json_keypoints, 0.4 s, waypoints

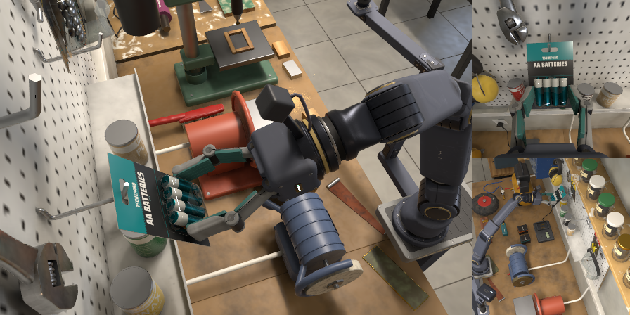R 641 63 1554, 96 0 -27, 0 -100 0, 60. Camera 638 271 1929, -13 -54 -83, -95 30 -4
{"arm": {"points": [524.9, 63.7, 1586.0, 640.6, 103.5, 1553.8, 640.5, 23.2, 1554.1]}}

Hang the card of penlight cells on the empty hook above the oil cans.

{"arm": {"points": [529.0, 63.4, 1573.7, 645.8, 98.6, 1545.6, 645.6, 27.6, 1545.7]}}
